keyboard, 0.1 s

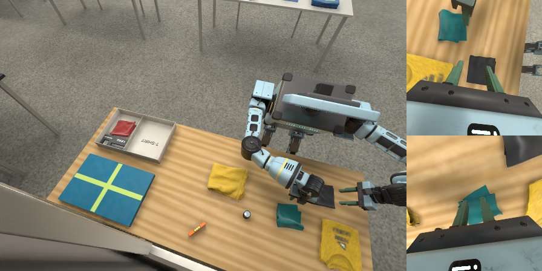R 449 1044 278, 1 100 0, 92 -1 -39, 27. L 635 962 266, -54 82 18, 31 -1 95, 49. Base. Camera 1136, -2 84 54, 100 2 0

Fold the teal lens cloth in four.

R> d4 f14 s4 q2
